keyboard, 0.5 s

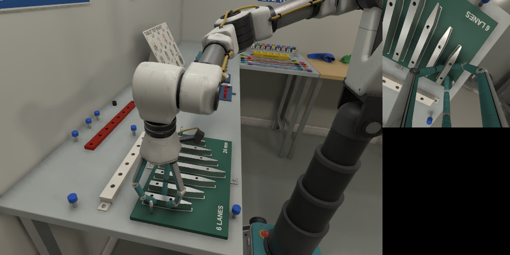R -42 436 361, 1 100 4, -18 4 -98, 23, tips 0 -12 201, 18 12 200, -18 12 200. Base. Camera 473, 4 54 84, 100 -7 0

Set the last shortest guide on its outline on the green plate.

> f3 x15 thumb 0 6 -3 index -1 -5 -1 middle 0 -4 -1
